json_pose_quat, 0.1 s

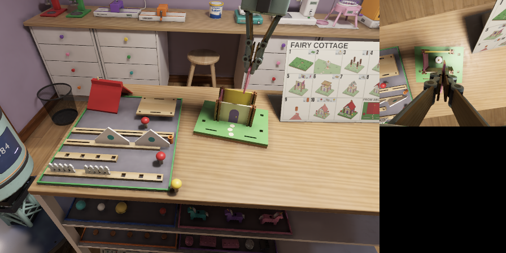R 968 170 244, -3 -1 -100, 95 -32 -2, 4. Camera 806 -521 578, -3 75 -66, 100 6 2
{"arm": {"position": [0.968, 0.170, 0.244], "rotation": [0.002, -0.812, -0.583, 0.015], "gripper": 0.004}}

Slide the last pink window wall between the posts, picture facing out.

{"arm": {"position": [1.000, 0.182, 0.229], "rotation": [-0.001, -0.778, -0.628, 0.002], "gripper": 0.000}}
